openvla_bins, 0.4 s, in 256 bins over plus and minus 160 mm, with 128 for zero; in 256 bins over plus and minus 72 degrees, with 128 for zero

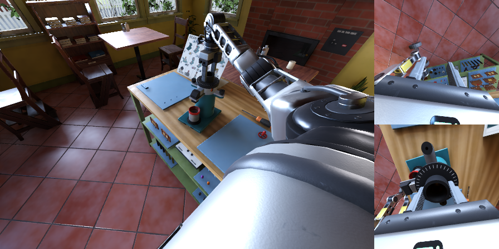R 103 -234 656, 0 68 73, 67 -54 51, 57. L -392 233 247, 0 69 73, -21 -71 67, 52. Base. Head -42 47. Camera 1343, 0 -68 -73

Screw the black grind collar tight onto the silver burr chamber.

128 128 128 128 131 132 106 128 128 128 128 128 128 120 128 128 128 128 128
